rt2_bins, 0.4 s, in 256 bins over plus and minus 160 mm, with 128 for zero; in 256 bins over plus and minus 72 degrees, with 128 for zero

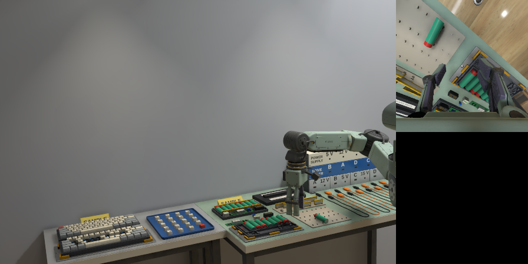R 576 136 866, 0 1 -100, -37 93 1, 69. Camera -548 1328 1453, 81 -56 -18, -58 -82 -6

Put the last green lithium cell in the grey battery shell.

0 107 83 124 127 128 198 108
